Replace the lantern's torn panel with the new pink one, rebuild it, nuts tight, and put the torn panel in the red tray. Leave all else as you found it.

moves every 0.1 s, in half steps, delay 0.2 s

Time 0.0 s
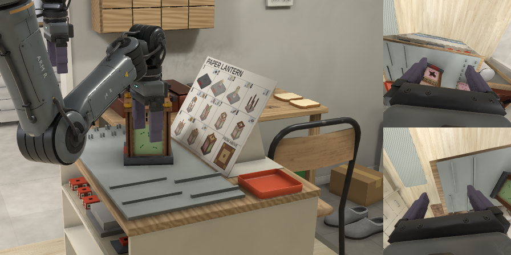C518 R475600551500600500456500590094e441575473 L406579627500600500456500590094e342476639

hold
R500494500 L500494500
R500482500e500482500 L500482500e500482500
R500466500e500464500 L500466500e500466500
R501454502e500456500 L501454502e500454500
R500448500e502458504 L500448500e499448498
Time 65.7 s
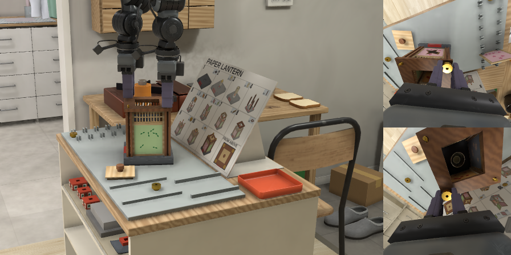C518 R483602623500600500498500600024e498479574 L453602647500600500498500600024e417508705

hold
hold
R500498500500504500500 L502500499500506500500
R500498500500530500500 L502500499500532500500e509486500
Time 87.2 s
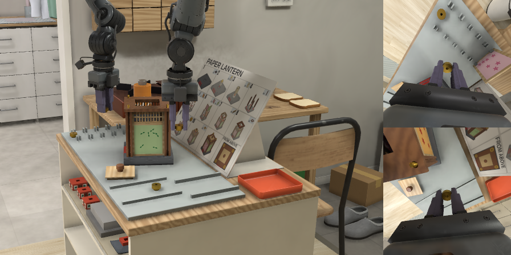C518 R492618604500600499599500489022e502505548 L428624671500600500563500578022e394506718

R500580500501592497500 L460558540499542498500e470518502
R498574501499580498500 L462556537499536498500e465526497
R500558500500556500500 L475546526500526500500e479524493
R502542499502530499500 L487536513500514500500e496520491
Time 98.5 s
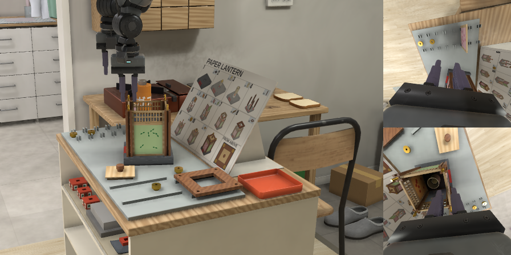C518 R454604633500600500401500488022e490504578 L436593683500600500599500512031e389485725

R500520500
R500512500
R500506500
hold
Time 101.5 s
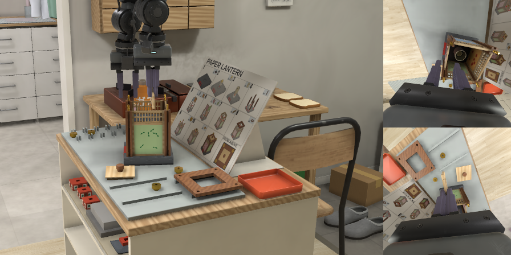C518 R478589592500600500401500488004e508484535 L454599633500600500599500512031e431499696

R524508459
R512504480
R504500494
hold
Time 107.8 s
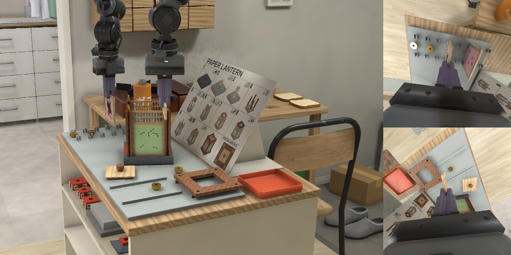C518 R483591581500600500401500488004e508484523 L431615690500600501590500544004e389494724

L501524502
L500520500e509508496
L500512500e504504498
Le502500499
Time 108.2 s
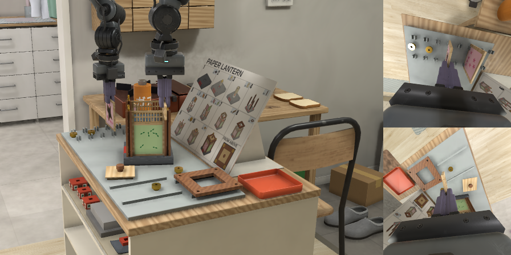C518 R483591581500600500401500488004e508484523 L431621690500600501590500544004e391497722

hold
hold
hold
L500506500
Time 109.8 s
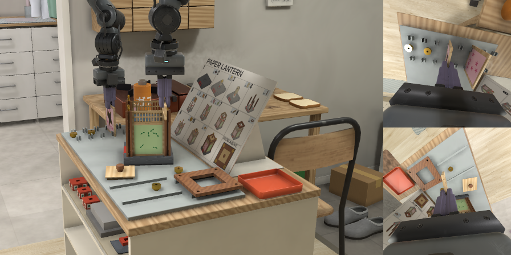C518 R483591581500600500401500488004e508484523 L431624691500600500590500544004e392499722

hold
hold
hold
L500496500
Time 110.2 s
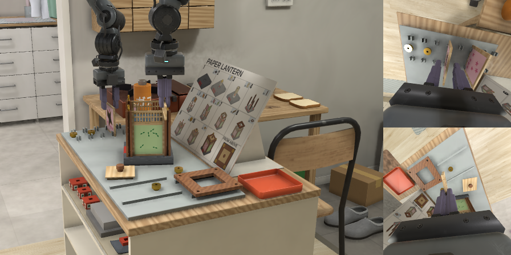C518 R483591581500600500401500488004e508484523 L431625690500600500590500544031e392499721

L500488500
L503478501
L503468501
L515466508
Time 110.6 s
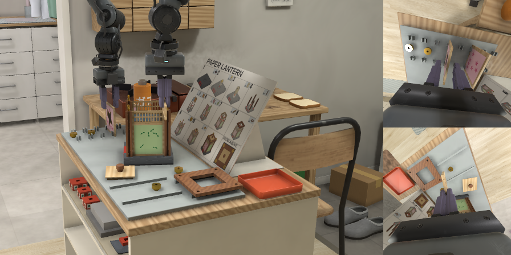C518 R483591581500600500401500488004e508484523 L431623691500600500590500544031e391497722

L536470518
L555482526e531484495
L567492531
L564498530
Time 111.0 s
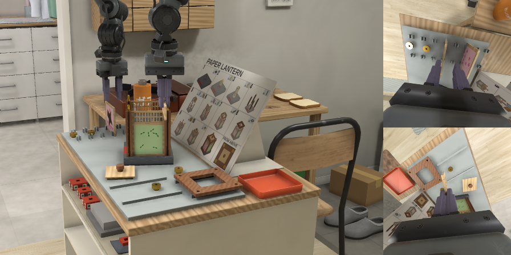C518 R483591581500600500401500488004e508484523 L435617692500600500590500544031e392494723

L547498523
L526500512
L511500504
hold
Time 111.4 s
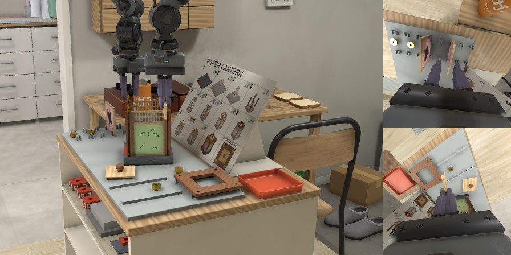C518 R483591581500600500401500488004e508484523 L448615699500600500590500544031e400494720

hold
hold
hold
L500510500
L500522500
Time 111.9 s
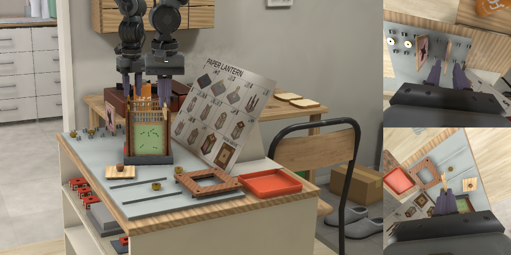C518 R483591581500600500401500488004e508484523 L449615699500600500590500544031e401494720

L500532500
L500536500
L500530500
L500518500
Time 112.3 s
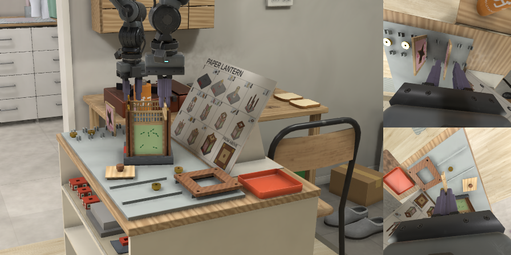C518 R483591581500600500401500488004e508484523 L449621699500600500590500544031e402497719

hold
L500502500
L501500502500498500469
hold
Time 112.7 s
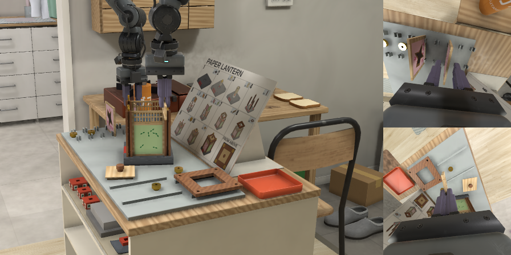C518 R483591581500600500401500488004e508484523 L449624699500600500590500544031e403499717

L500500500
hold
hold
hold
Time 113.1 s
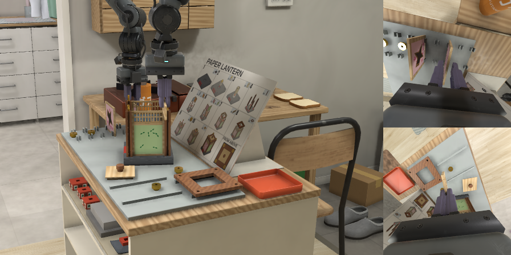C518 R483591581500600500401500488004e508484523 L449624699500600500589500545014e403500717

hold
hold
L500490500
L500478500
L501462497500502500500e496470511
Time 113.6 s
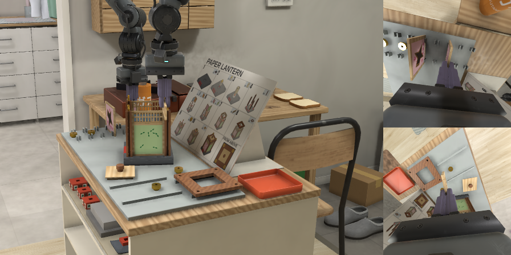C518 R483591581500600500401500488004e508484523 L449624699500600500589500545004e402499718

L501448488
L504432467500506500500
L503422445498510501500
L507416425498512501500
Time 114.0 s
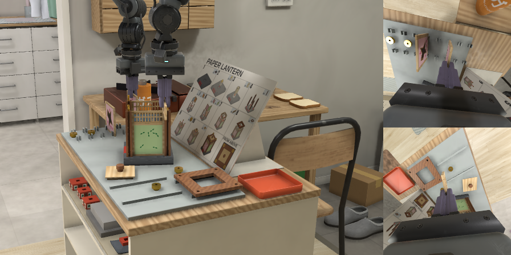C518 R483591581500600500401500488004e508484523 L449612696500600500590500543004e401492720

L508414413500514500500
L508412409501514502500e538460490
L505412408499514503500e547458483
L507410407498516501500
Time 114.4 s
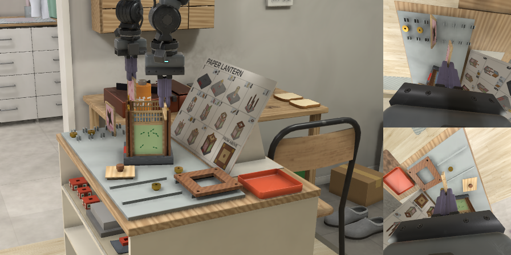C518 R483591581500600500401500488004e508484523 L451593678501600500594499534004e405484720

L507414407500516500500
L508430404501514502500
L509454397499514503500e577474448
Re501496502 L508488395498514501500e587476432
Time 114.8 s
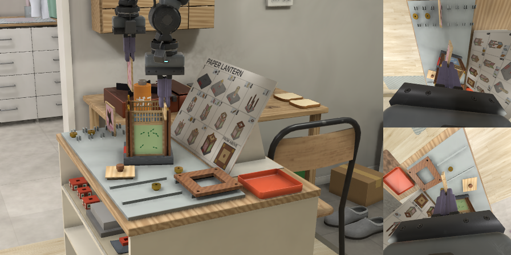C518 R483591581500600500401500488004e508484523 L452576660501600500597499524004e413478716

L508514400500514500500e582494423
L505522421500510500500e559512439
L503518447500506500500
L502508477
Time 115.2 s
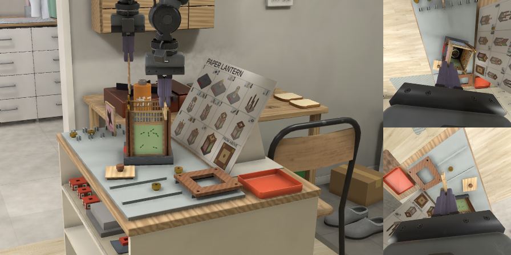C518 R483591581500600500401500488004e508483523 L454575636500600500599500513004e434475699

L501502493
R500500500
hold
hold
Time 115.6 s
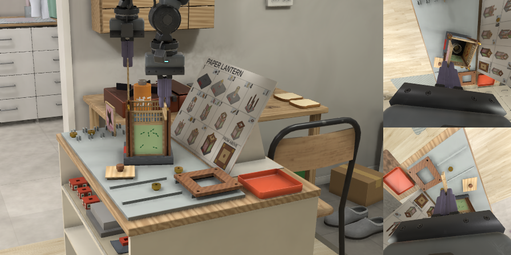C518 R483591581500600500401500488004e508483523 L454576633500600500599500512004e436476696

hold
L499512503493500499500
L501524506488500499500
L499528507490500498500
L500528504492500497500
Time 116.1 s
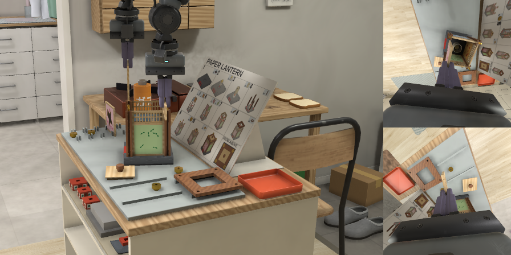C518 R483591581500600500401500488004e508483523 L454579634500600496599500512004e433478699

L500522504
L500514504
L499510498505500502500
L501508493510500502500
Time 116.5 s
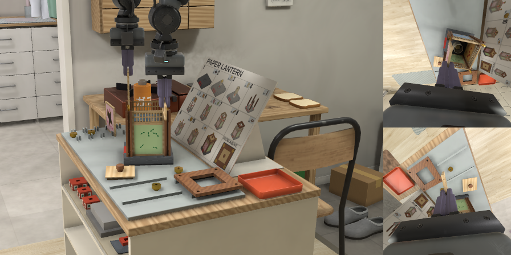C518 R483591581500600500401500488004e508483523 L454584635501600492599500512004e430482702

L503506492512500501500
L501506493509500500500
hold
hold
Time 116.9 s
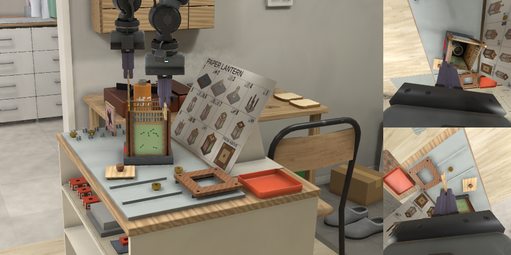C518 R483591581500600500401500488004e508483523 L454586633500600500599500512004e435483696

hold
L500510500
L500522500
L499540498
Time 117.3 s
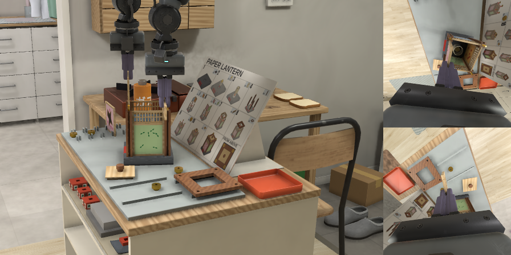C518 R483591581500600500401500488004e508483523 L454587633500600500599500512004e436483696

L499556498e504530487
L500566500
L501566502500500500500
L500566500
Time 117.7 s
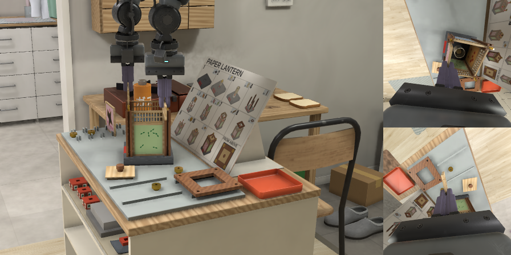C518 R483591581500600500401500488004e508483523 L454598633500600500599500512004e436490693

L500566500
L500564500
L500558500
L500540500
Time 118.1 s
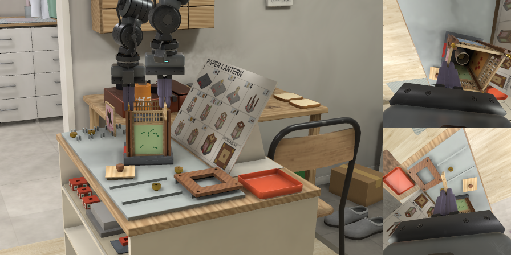C518 R483591581500600500401500488004e508483523 L454613633500600500599500512004e435500690

L500520500
L500508500
hold
hold
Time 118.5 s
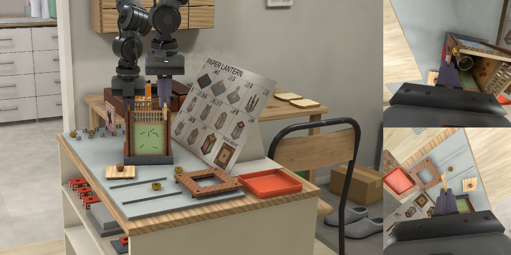C518 R483591581500600500401500488004e508483523 L454618633500600500599500512004e435503689

L500502500500500500527
hold
hold
hold
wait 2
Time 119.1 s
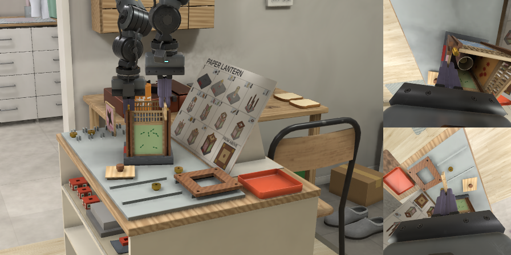C518 R483591581500600500401500488004e508483523 L454618633500600500599500512011e435504689

hold
hold
L500492500
L500482500e504482504
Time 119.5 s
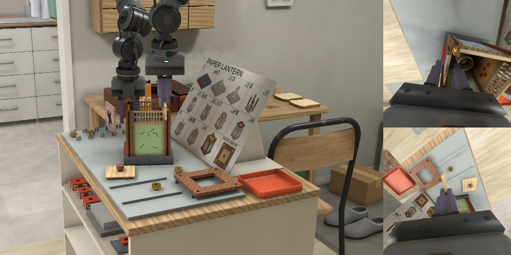C518 R483591581500600500401500488004e508483523 L454619633500600500599500512031e435504689

R496500509 L501464502
R488502524 L501442502
R474502547 L497430504500500500504
R459502574 L494428510500498500500
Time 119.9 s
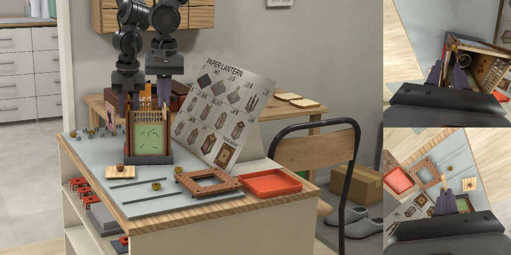C518 R483591582500600500401500488004e508484524 L454613633500600500599500512031e435500690

R448502593e495514610 L482440527500494500500
R442502603e486516619 L465458551500488500500e466464553
R441504606e475520615 L449476573499484503500e446470567
R439504607e466520611 L439488589499482503500e423478579
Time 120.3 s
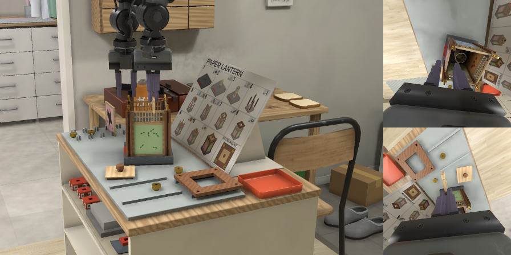C518 R473592599500600500401500488004e508487541 L452598637501600500599499515032e434491696

R442502603e459516606 L437492597500478500500e406480581
R444502598e455514597 L433492598500478500500e395480575
R454502581e458512577 L435492593500480500500e378490570
R468502556502500499500e468508552 L438494590500480500500e370500558
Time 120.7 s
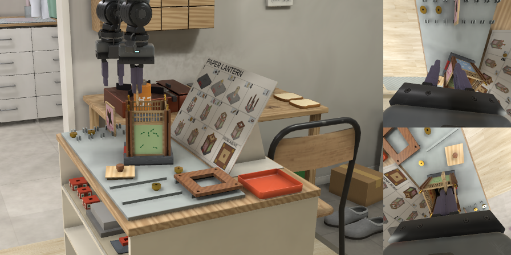C518 R460592622500600500401500488004e500491566 L438595657500600500595500530035e418486712

R482502531 L447496573500482500500
L464496554500488500500
L482496531500494500500
hold
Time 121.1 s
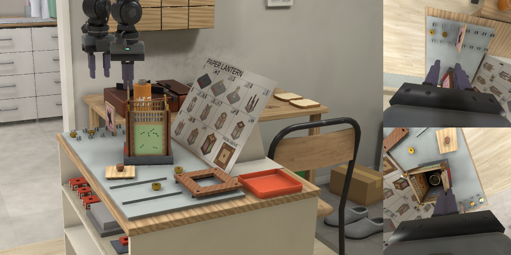C518 R454593633500600500401500488004e493493579 L426594675500600500590500543035e391484725

hold
L500502500
hold
L500500500
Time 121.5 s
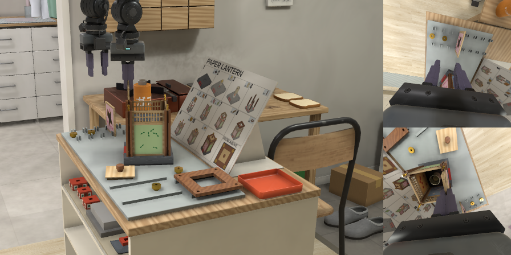C518 R454593633500600500401500488004e493493579 L424593677500600500590500544035e386483726

hold
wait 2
R500512500505500502500
R500522500510500502500
R499528498510502502500
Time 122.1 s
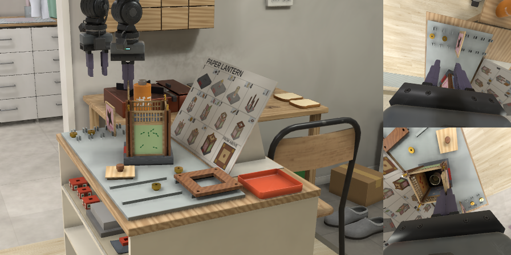C518 R454594633500600502401500488004e493494578 L424594678500600500590500544035e386483726

R500528500509500500500
R500522500
R501514497
R501510497494502501500
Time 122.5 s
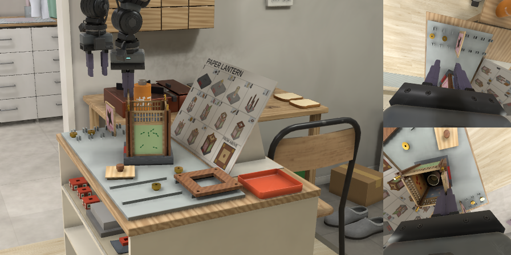C518 R454599633499600507401500488004e494497575 L424594677500600500590500544035e386483726

R500508500488502499500
R499506503490500498500
R499506503493500499500
hold
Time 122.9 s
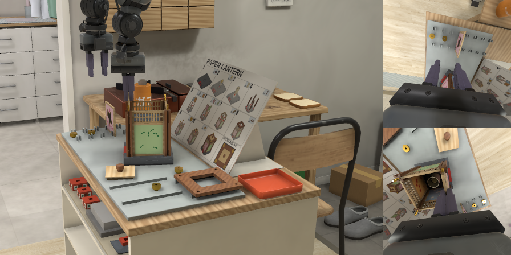C518 R454601633500600503401500489004e493498577 L424594678500600500590500544035e386483726

hold
hold
R500508500
R500518500
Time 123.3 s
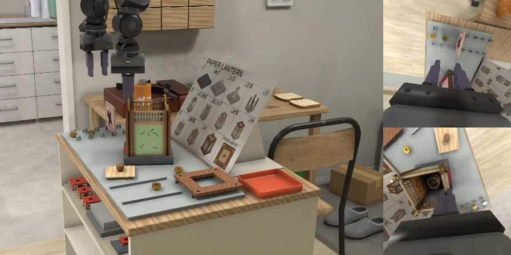C518 R454602633500600500401500489004e491499579 L424594677500600500590500544035e386483726

R500528500
R500534500
R498528501
R500516500
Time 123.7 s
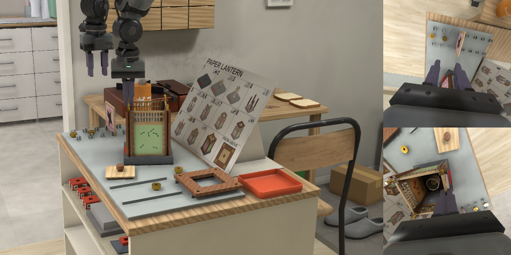C518 R454606633500600500401500489004e490501579 L424594678500600500590500544035e386483726

R500506500
R500502500
hold
hold
R500502500500500500519
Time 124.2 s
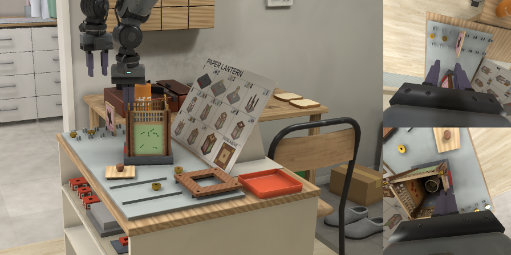C518 R454609633500600500401500489004e489503580 L424594678500600500590500544035e386483726

hold
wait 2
R500500500
hold
R500492500
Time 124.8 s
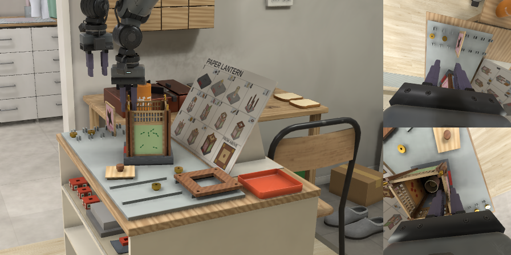C518 R454610633500600500401500489023e489504580 L424594677500600500590500544035e386483726

R500480500e505484502
R504464498500496500526e513472498
R509448491500492500500e521462492
R527444473500480500500
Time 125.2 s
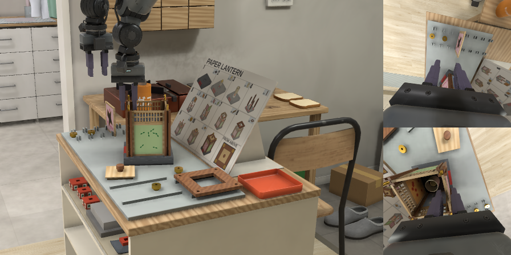C518 R454608633500600500401500489023e489502580 L424594677500600500590500544035e386483726

R549454451500462500500
R569472432500446500500
R579488420498436501500
R582506418498432501500e537462423
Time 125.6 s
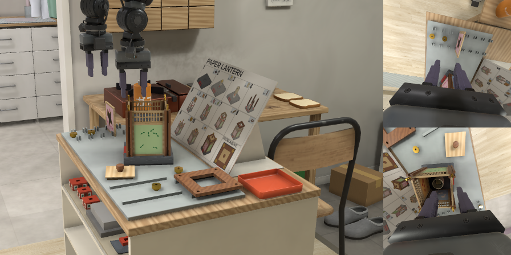C518 R462596625500600501406500467049e499490569 L424594678500600500590500544035e386483726

R580528419500432500500e529472428
R579546420500430500500e521494427
R578556423500430500500e514528417
R578560423500430500500e509540411
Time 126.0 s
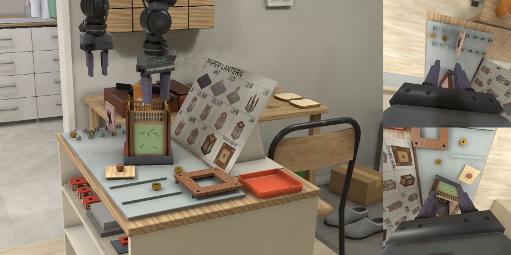C518 R478598610500600500429500430049e505485557 L424594678500600500590500544035e386483726

R577562421500430500500e503538416
R578562423500430500500e496538426
R576562424500430500500e491538433
R574558425502430499500e489536443
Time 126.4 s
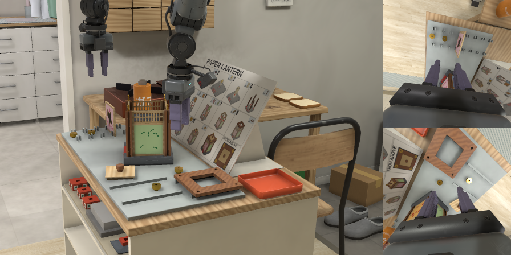C518 R495611593500600500475500403049e507491539 L424594677500600500590500544035e386483726

R571556428502434499500e487536451
R560548441502444499500e487530466
R542534459499460498500e492516484
R524518477499478498500
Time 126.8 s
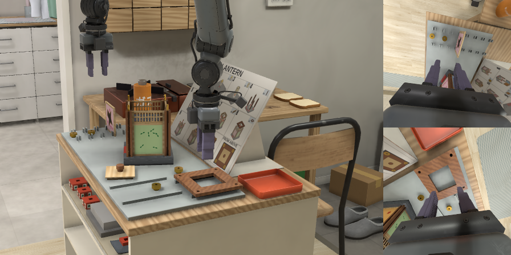C518 R513625574499600500531500405049e504501525 L424594677500600500590500544035e386483726

hold
hold
hold
hold
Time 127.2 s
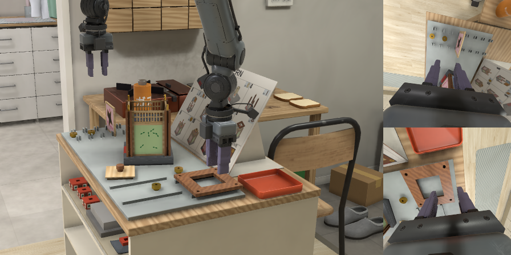C518 R517629570500600500544500410049e504502524 L424594677500600500590500544035e386483726

hold
R500508500
R500520500
R498530501
R501534502
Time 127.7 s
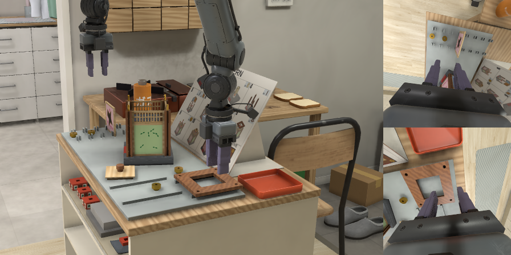C518 R518629570500600500544500410049e503502524 L424594677500600500590500544035e386483726

R501536502
R500534500e487532504
R498532501e486530503
R499530498
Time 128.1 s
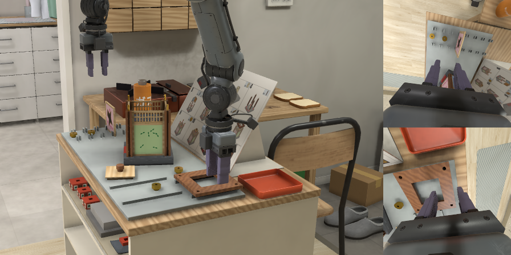C518 R518638570500600500544500410049e501510528 L424594678500600500590500544035e386483726

R503522501
R500514500
R500506500
R500502500
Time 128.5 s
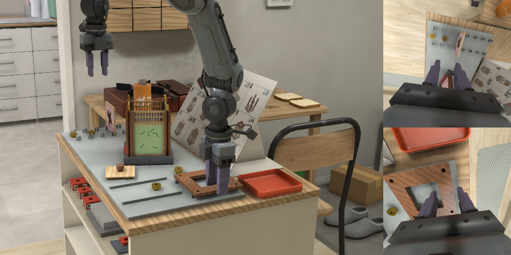C518 R518643570500600500544500410049e499514530 L424594678500600500590500544035e386483726

hold
R500500500500500500460
R500500500500500500460
R500500500500500500460
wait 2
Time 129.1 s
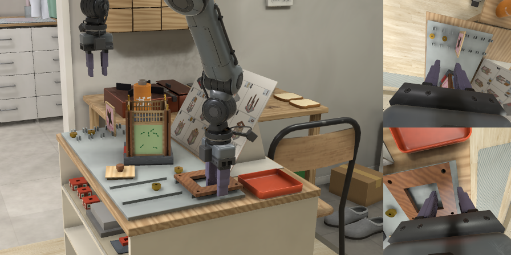C518 R518644570500600500544500410049e499514530 L424594677500600500590500544035e386483726

R500500500500500500461
hold
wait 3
R500490500
R498478501
